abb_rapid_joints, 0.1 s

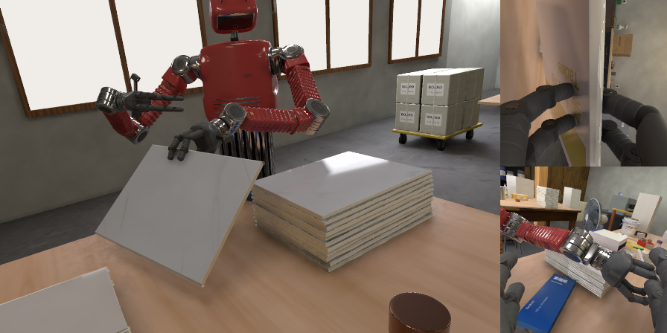R joints 36 37 -14 104 114 -65 27, 525 -121 335, 16 98 -7, 97 -15 21, 126, tips 18 -74 147, 18 74 147, -18 74 147, -18 -74 147. L joints 57 18 -57 83 9 -37 -139, 755 -4 217, 87 -41 -26, 22 -15 96, 8, tips 19 7 145, 18 -17 146, -18 -15 146, -18 8 146. Torso joints 433. Camera 1534 369 455, -92 -22 -31, -20 98 -9
T_ROB_R: MoveAbsJ [35.6,36.5,-14.3,104.2,114.5,-65.1,27.5], vmax, fine, tool0;
T_ROB_R: g_MoveTo 126.1;
T_ROB_R: Set_thumb [18.4,-73.8,146.7];
T_ROB_R: Set_index [18.4,73.6,146.7];
T_ROB_R: Set_middle [-18.4,73.6,146.7];
T_ROB_R: Set_ring [-18.4,-73.6,146.7];
T_ROB_L: MoveAbsJ [56.8,17.8,-56.7,82.7,9.4,-36.8,-138.9], vmax, fine, tool0;
T_ROB_L: g_MoveTo 7.8;
T_ROB_L: Set_thumb [18.7,7.2,145.2];
T_ROB_L: Set_index [18.4,-16.6,146.5];
T_ROB_L: Set_middle [-18.4,-15.2,145.9];
T_ROB_L: Set_ring [-18.4,7.8,146.4];
Set_torso [432.5];

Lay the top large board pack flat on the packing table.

T_ROB_R: MoveAbsJ [35.5,36.6,-14.2,104.3,114.5,-65.1,27.4], vmax, fine, tool0;
T_ROB_L: MoveAbsJ [60.6,19.7,-64.4,75.1,21.3,-23.2,-144.0], vmax, fine, tool0;
T_ROB_L: g_MoveTo 0.0;
T_ROB_L: Set_thumb [18.4,-17.7,129.2];
T_ROB_L: Set_index [18.4,24.5,121.6];
T_ROB_L: Set_middle [-18.4,23.5,121.4];
T_ROB_L: Set_ring [-18.4,-29.8,118.1];
